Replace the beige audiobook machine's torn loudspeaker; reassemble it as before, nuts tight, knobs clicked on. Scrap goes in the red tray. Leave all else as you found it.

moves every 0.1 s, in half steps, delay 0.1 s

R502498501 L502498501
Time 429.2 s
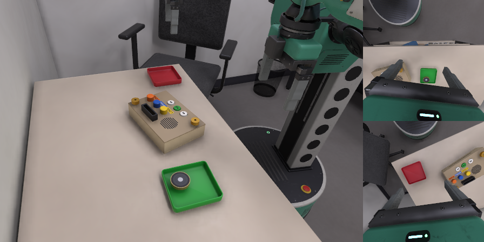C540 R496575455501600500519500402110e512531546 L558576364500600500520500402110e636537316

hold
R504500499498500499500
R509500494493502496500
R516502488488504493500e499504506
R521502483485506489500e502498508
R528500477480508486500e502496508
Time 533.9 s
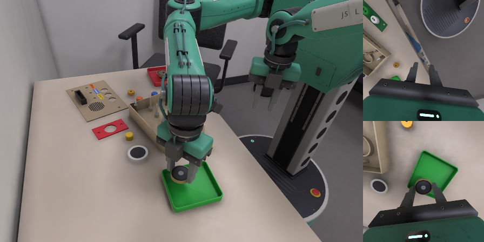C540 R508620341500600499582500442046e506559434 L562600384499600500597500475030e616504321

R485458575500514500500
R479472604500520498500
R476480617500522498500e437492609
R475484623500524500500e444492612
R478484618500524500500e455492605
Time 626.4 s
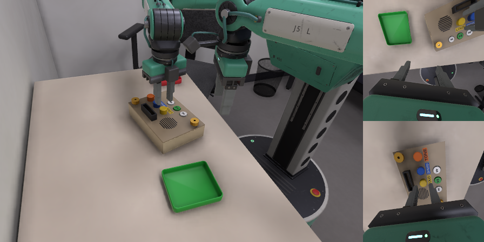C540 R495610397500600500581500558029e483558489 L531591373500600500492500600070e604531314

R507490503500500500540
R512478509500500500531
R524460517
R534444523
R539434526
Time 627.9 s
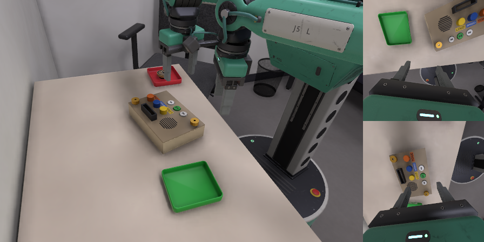C540 R505592404500600500581500558070e483549492 L531591373500600500492500600070e604532314

hold
hold
hold
hold
hold
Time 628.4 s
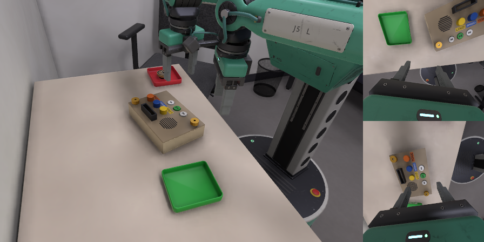C540 R505592404500600500581500558070e483549492 L531591373500600500492500600070e604532314

done
